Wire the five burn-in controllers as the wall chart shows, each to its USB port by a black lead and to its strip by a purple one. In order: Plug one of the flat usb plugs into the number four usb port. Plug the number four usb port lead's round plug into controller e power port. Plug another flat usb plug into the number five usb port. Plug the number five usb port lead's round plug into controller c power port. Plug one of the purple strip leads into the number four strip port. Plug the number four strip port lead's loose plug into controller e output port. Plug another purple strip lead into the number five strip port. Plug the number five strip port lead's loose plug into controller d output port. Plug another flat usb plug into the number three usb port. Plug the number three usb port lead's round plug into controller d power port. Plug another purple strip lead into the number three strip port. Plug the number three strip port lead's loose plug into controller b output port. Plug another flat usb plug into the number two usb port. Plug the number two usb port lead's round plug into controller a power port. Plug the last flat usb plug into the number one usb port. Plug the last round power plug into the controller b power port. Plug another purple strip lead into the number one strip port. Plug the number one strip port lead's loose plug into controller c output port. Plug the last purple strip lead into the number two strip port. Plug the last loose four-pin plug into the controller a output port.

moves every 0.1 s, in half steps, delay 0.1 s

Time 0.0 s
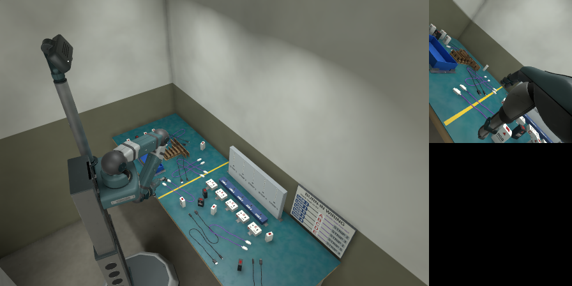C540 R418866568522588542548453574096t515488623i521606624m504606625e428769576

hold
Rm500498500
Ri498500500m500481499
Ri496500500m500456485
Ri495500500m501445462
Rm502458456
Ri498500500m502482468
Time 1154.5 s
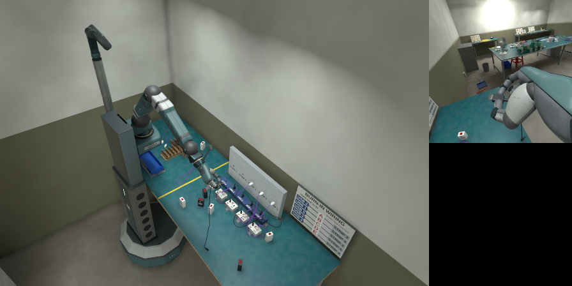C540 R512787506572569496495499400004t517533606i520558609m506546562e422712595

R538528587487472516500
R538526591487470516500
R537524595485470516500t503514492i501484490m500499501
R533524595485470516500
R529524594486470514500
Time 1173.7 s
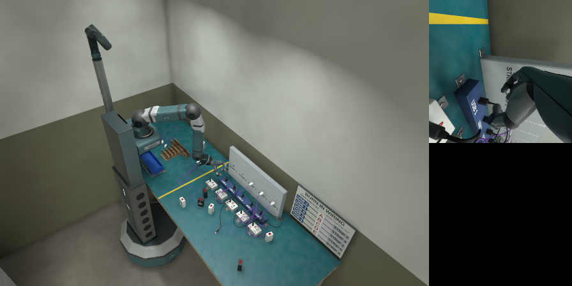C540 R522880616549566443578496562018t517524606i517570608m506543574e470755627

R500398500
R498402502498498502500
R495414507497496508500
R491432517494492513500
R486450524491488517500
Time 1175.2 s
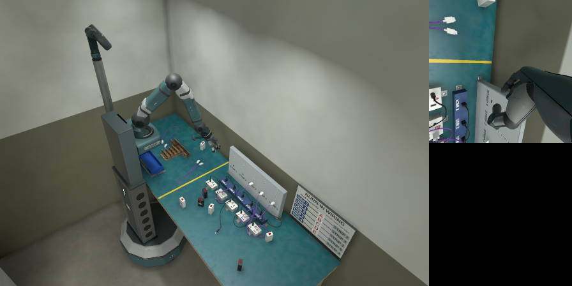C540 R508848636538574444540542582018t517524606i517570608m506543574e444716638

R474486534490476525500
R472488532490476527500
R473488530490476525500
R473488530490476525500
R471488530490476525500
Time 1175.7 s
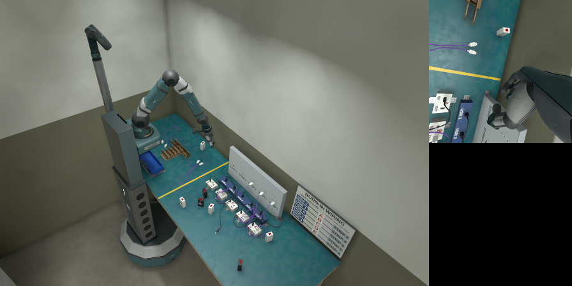C540 R500845645533576445507557582018t517524606i517570608m506543574e439712643

R471488528492476525500
R471488528492474525500
R471488526492474525500
R471488526492474525500
R470488523492476525500
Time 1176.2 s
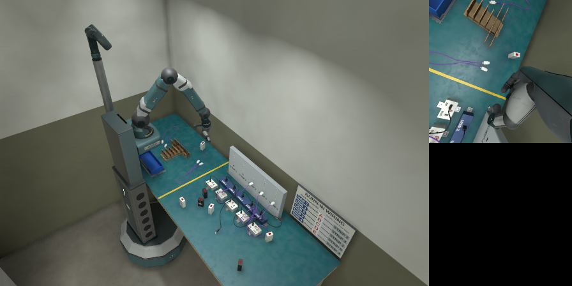C540 R492841652529579446475561575018t517524606i517570608m506543574e437711647

R470488523492476525500
R468488521492474525500
R468488521494474525500
R470488519494476525500
R470488519494476525500
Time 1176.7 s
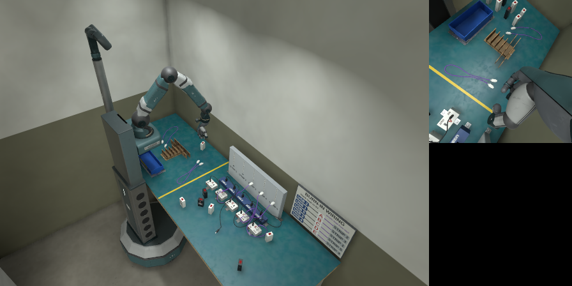C540 R485839657524581447448557564018t517524606i517570608m506543574e437712650

R469488517494476525500
R469488517494474525500
R471490515496476524500
R473492514496480522500
R478492509497484518500
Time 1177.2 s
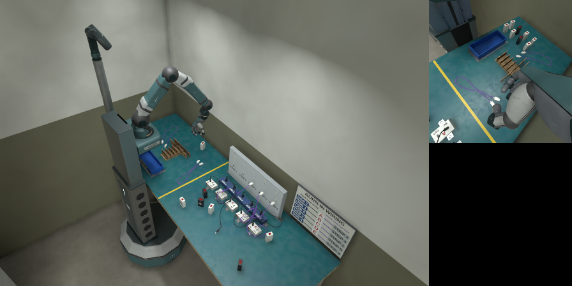C540 R476835663517583448423544546018t517524606i517570608m506543574e438714656

R485494506498488514500
R491498503499494508500
R498500502499498504500
R500500500
hold
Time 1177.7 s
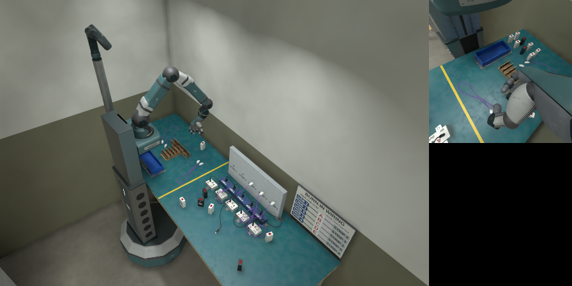C540 R473835663514584447417539540018t517524606i517570608m506543574e438715657

hold
B498500500
B492500498
B482500495
B470500492
B459500489
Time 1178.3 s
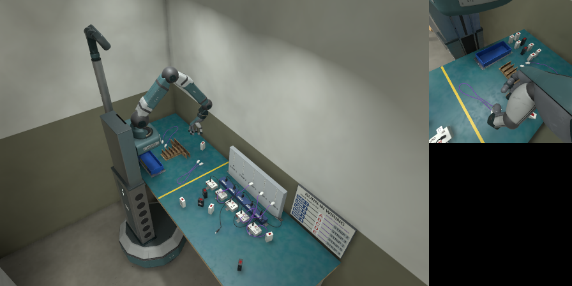C540 R470835660514584447418539541018t517524606i517570608m506543574e433715652

B450501487
B443501484
B437501484
B433501483
B431501482
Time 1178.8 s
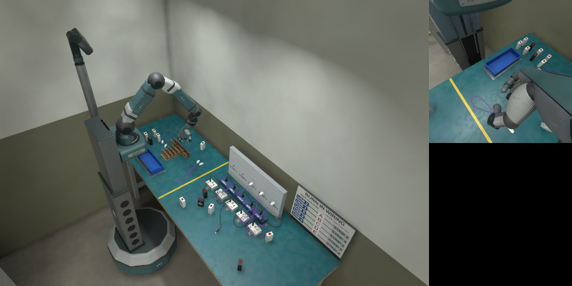C540 R449835637511584447420539545018t517524606i517570608m506543574e411715630

B431501482
B432501483
B436501484
B443501485
B451501487
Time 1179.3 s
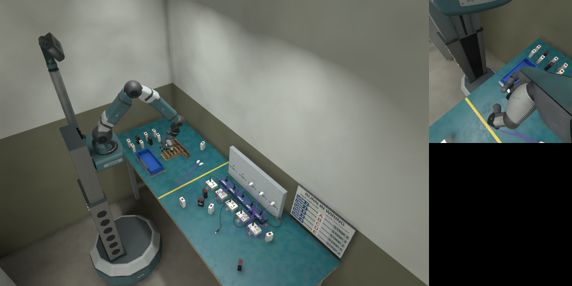C540 R422835610508584446423540550018t517524606i517570608m506543574e384715607

B459501490
B469500493
B481500496
B492500498
B498500494
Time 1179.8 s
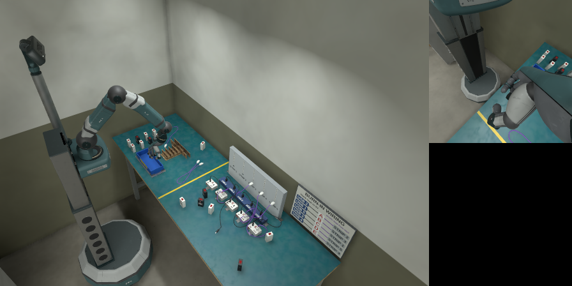C540 R408834598506584446425540553018t517524606i517570608m506543574e373714598

B499500486
B498500475
B496500465
R500500498 B495500455
B494500446
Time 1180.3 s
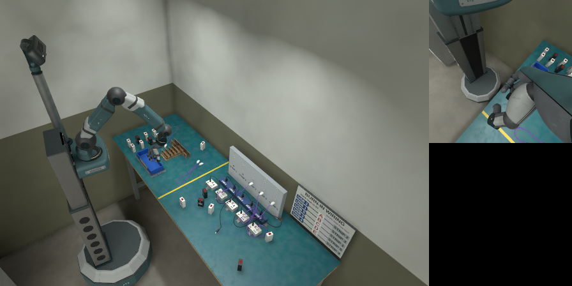C540 R409835590502584446429539558018t517524606i517570608m506543574e373715591

R500500498 B494501439
B493501433
R500498498 B492501427
B491501422
B490501419
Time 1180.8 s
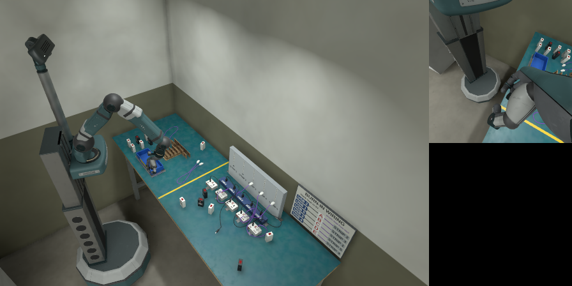C540 R407835567490584446443539572018t517524606i517570608m506543574e372715576

B490501417
B491501417
B491501417
R500502500 B491501420
B491501423
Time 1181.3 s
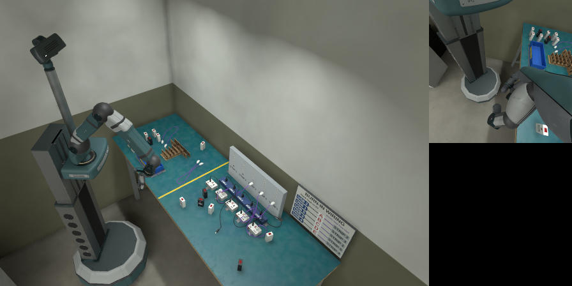C540 R394835532473584453470539587018t517524606i517570608m506543574e363715551

B492501428
B493501433
B494501441
B494501448
B495501457
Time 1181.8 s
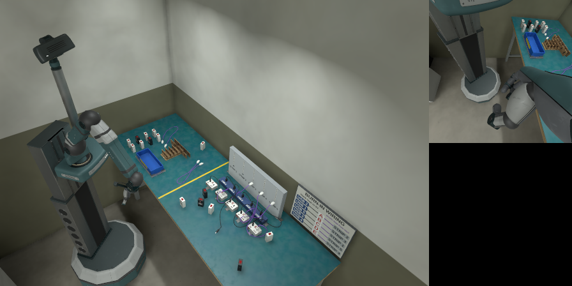C540 R377835511463584461492539592018t517524606i517570608m506543574e352715537

R502498502 B496501466
B498501477
B499500487
R502500502 B501500495
B507500499
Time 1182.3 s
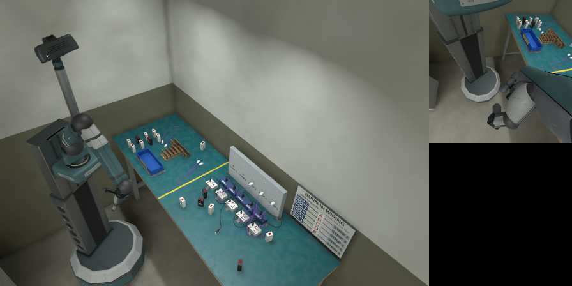C540 R369835504459584464500539592018t517524606i517570608m506543574e348714533

B515500500
B524500499
B532500498
B540500498
B546500498
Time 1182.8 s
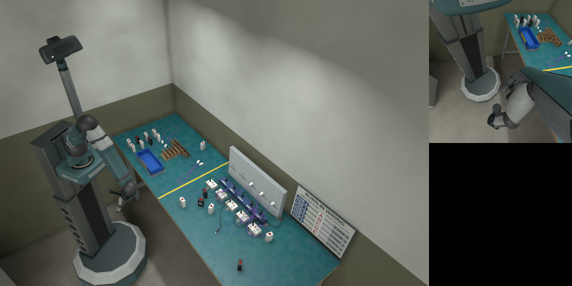C540 R380834500459584464500540592018t517524606i517570608m506543574e361714528

B553500498
B558500499
B564500500
B568500500
B570500500
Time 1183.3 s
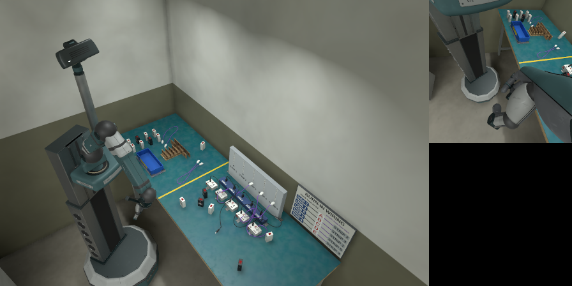C540 R407834488459584464500540592018t517524606i517570608m506543574e389714515

B572500500
B573500500
B574500500
B573500501
B570500501
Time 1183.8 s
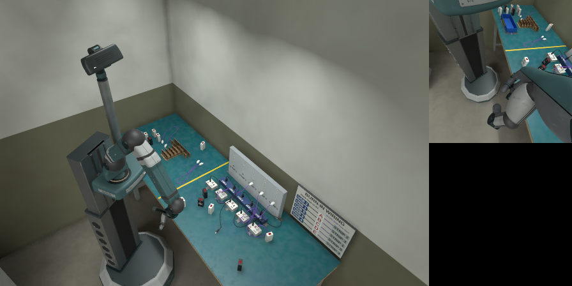C540 R442835472459584464500539592018t517524606i517570608m506543574e424714500

B567500501
B563500500
B559500500
B552500501
B545500501
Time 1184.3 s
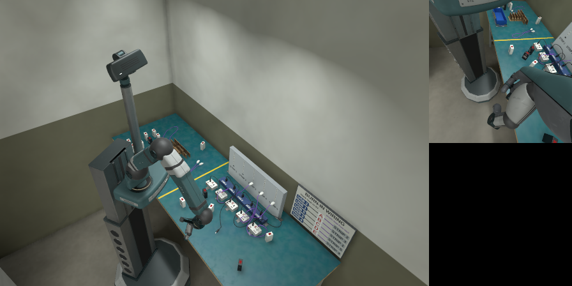C540 R473835459459584464499539592018t517524606i517570608m506543574e454714487

B538500501
B531500500
B523500500
B515500500
hold
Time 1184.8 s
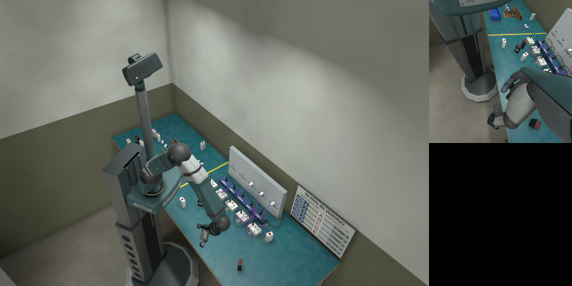C540 R489835452459584464499539592018t517524606i517570608m506543574e468715481

hold
hold
hold
hold
hold
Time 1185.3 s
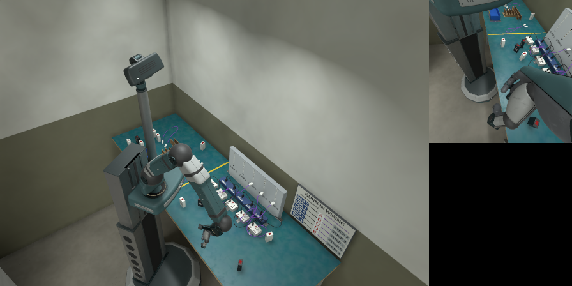C540 R489835452459584464499539592018t517524606i517570608m506543574e468714481

hold
R505504507502498502500
R514512514503494505500t500503499i500496499m500500499
R528520529505488507500t500501500i500499500m500500501
R536528542507482509500t501505499i501495499m500500499
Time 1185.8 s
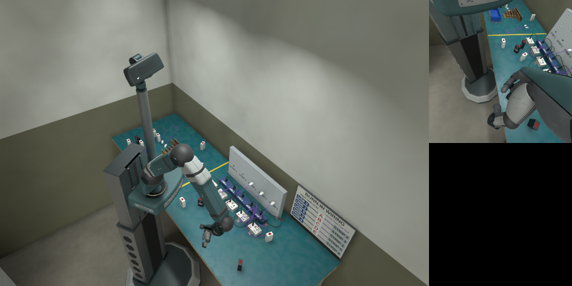C540 R491836454459584464496538592016t517525606i517568607m506543573e472717481

R543538556508478513500t500500501i500501501m500500501
R546546564510474516500
R547548569509472518500
R543548572509472518500t500499500
R538548575507472517500
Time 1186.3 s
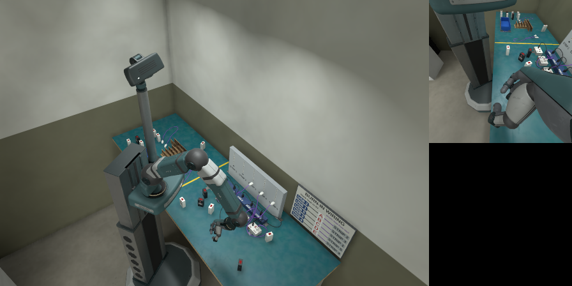C540 R503847471456581461470528591016t517525607i517569608m506543574e489730489

R534548577507472517500
R531548580507472519500
R529548582505472519500
R523548583503472519500
R519548582503472519500
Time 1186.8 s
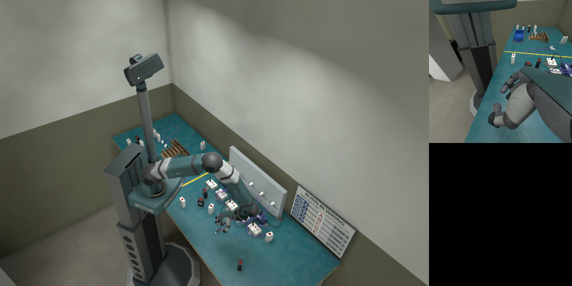C540 R512859492453575453444516581016t517525606i517569608m506543574e504748505

R513550583503472519500
R510550585501474518500
R505552580499476518500
R501554569499478516500
R500560551500484512500
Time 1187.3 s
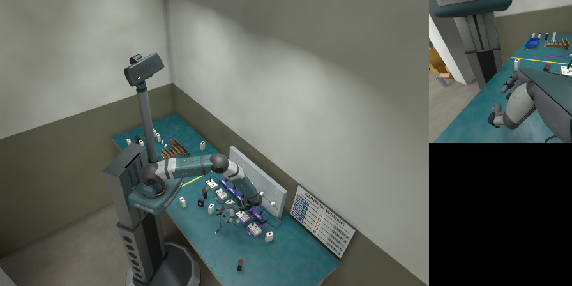C540 R515871512453567443426505567016t517525606i517569608m506543574e509766521

R498564534501488508500
R499570516
R499574506
R498568500
R498556500500500498500
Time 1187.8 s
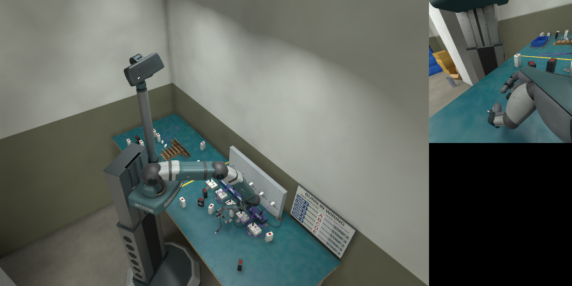C540 R515890520454564438420500559016t517525606i517569608m506543574e509791528

R500538500
R500524500
R500512500
hold
hold
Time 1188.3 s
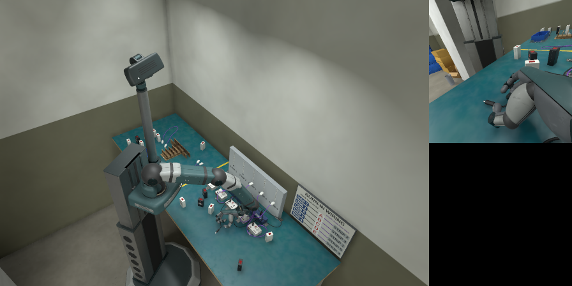C540 R515897520455564438420500559016t517525606i517569608m506543574e508798528

hold
R497502495
R489508490500502500500
R481514483500504500500
R475518480500506500500
R475518480
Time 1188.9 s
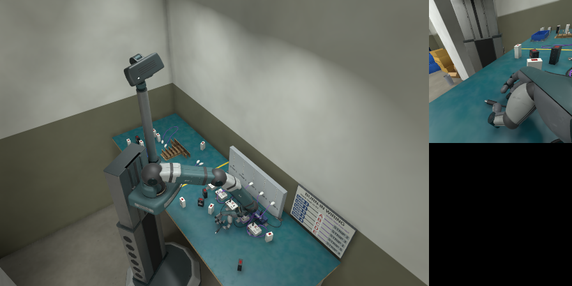C540 R512900518453564439421500561016t517525606i517569608m506543574e508797526

R478520484500504500500
R485522491
R492522497
R498518498
R500512498
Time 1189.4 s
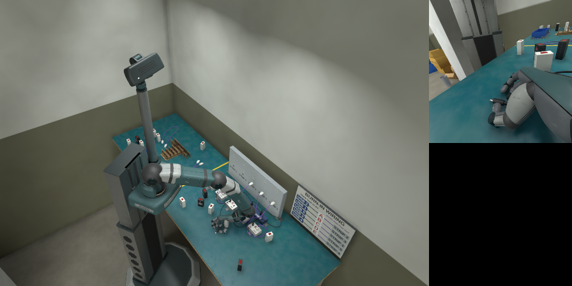C540 R508905515452564441422500563016t517525606i517569608m506543574e507801524

R500506500500500500500
hold
hold
Ri500499499
Rm500500499
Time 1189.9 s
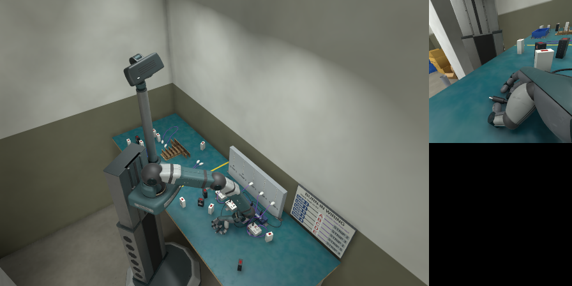C540 R508905515452565441422499563016t517525606i517569608m506544575e507801524

R498504500t500501500i500498499
Rt500505500i500495500
hold
Ri500496500
Ri501495500
